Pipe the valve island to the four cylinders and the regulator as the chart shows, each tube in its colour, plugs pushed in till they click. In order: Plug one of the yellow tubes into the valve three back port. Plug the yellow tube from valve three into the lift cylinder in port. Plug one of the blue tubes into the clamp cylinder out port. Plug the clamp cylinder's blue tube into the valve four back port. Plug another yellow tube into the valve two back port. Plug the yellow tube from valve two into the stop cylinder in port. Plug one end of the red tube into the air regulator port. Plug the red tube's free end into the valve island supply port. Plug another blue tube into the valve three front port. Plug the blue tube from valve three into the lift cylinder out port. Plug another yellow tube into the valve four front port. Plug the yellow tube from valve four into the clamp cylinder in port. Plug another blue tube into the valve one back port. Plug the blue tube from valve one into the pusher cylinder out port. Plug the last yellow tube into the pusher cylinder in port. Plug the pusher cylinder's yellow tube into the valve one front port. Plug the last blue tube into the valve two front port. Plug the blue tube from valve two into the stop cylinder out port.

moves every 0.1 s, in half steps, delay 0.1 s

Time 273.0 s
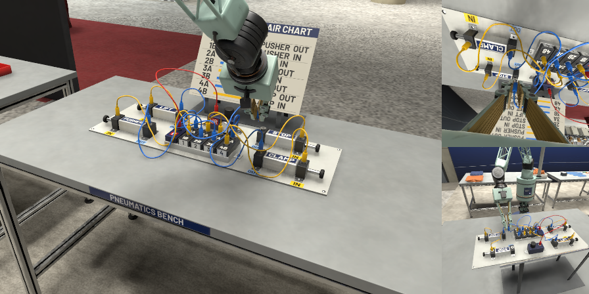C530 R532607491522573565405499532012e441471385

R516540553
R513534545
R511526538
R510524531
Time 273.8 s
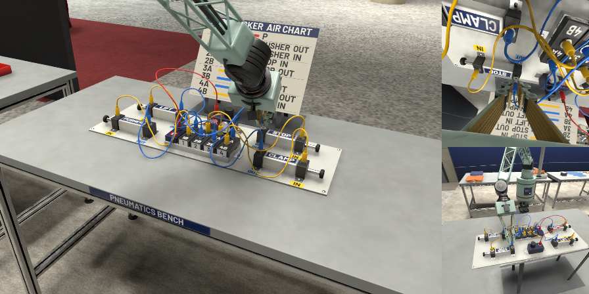C530 R538618506523571567405500532012e444486394

hold
hold
hold
hold
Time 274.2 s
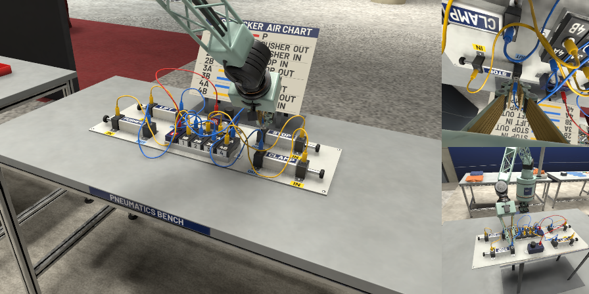C530 R538618507523570567405500533012e444485394

R500502500
R500506500
R500508500
R500510500
R500510500
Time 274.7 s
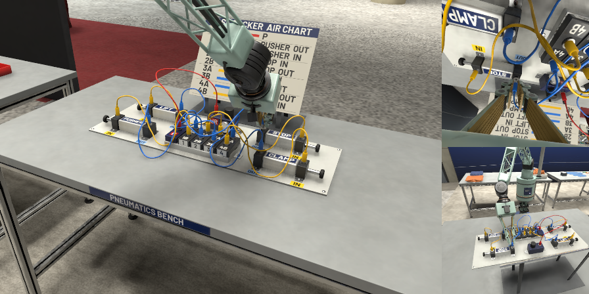C530 R538619507523571567405500533012e445486394

R500512500
R500514500
R501516499
R501518499
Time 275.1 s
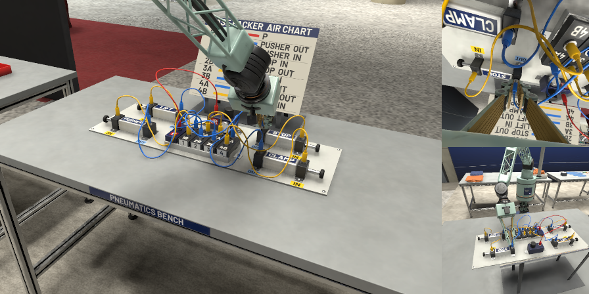C530 R538621507523570567405500532012e445488394

R501518499
R500522500
R500526500
R499526499
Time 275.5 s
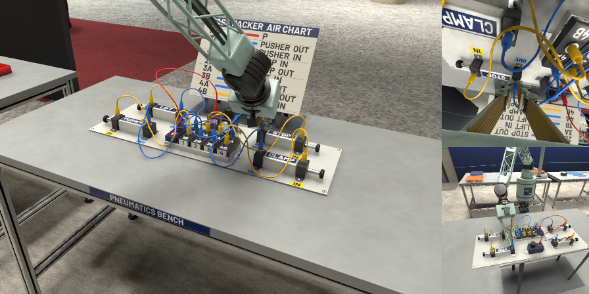C530 R538622506523570568405500532012e446489394

hold
R500516497
hold
hold
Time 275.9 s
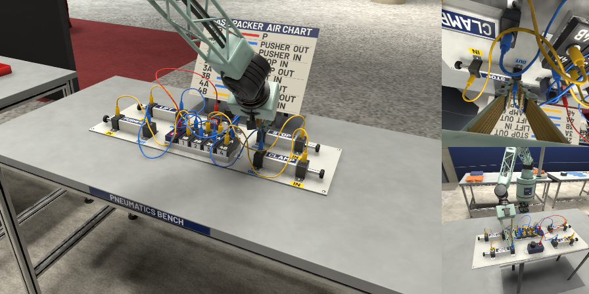C530 R538623507523570568405500532012e446489394

R501506499
R501498499
R500496500
hold
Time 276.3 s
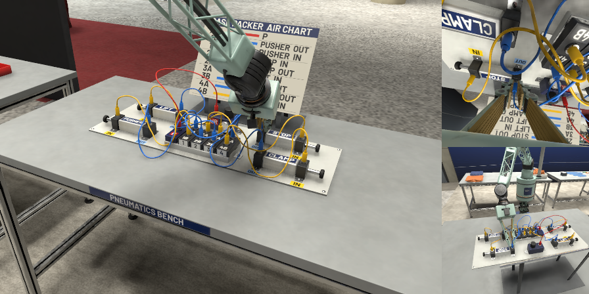C530 R538623507522572566405499532012e445489395

hold
R501498499499500501510
R501500499501500499509
hold
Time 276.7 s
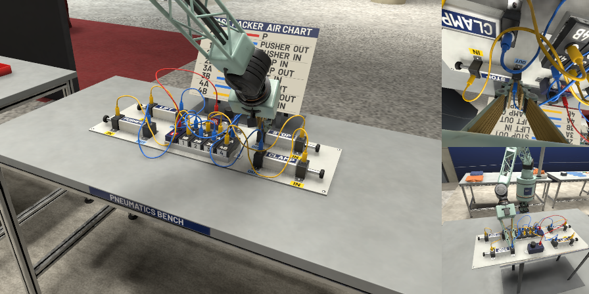C530 R538623506522571567405500532019e445489394

hold
hold
hold
hold
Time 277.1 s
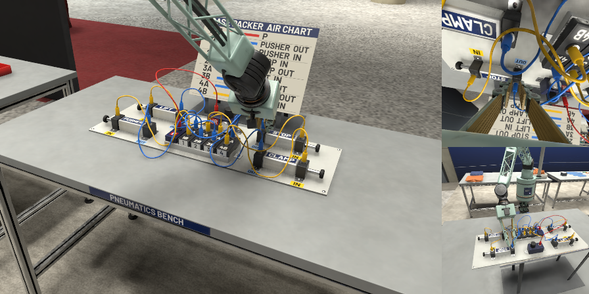C530 R538623506523570567405500533021e445489394

hold
R498494496
R497488489
R494480480
R492476476
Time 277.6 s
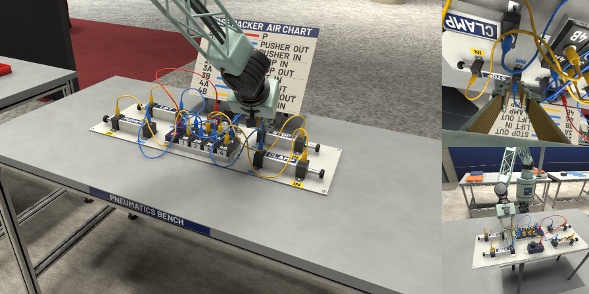C530 R537621504524570568406500533021e445485393

R490472472
R490470472
R490476475
R492482482
